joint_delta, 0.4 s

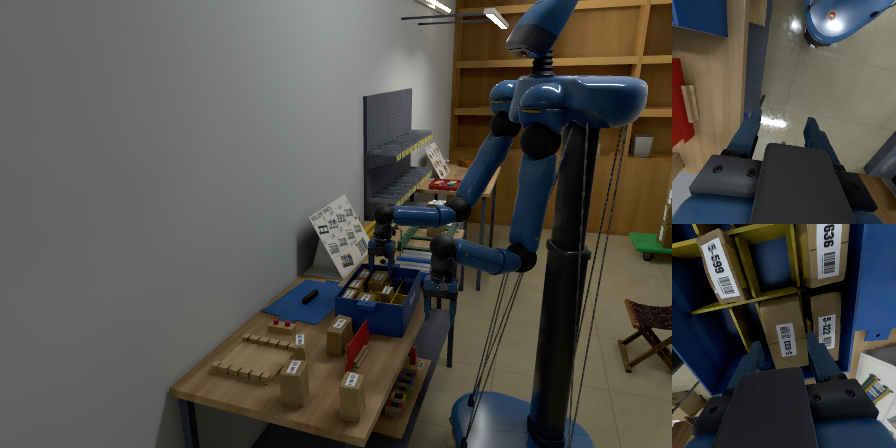R joints -26 26 74 -2 -98 -50, 550 1 973, 5 -2 -100, 97 -26 5, 62. L joints 31 0 113 0 -113 -136, 374 395 994, 0 0 -100, -97 25 0, 62. Torso joints 824. Base. Camera 548 1733 1700, 9 -95 -30, -100 -9 -2

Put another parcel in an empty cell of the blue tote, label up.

R538451613503436506503 L499499502500499501500 B500500500
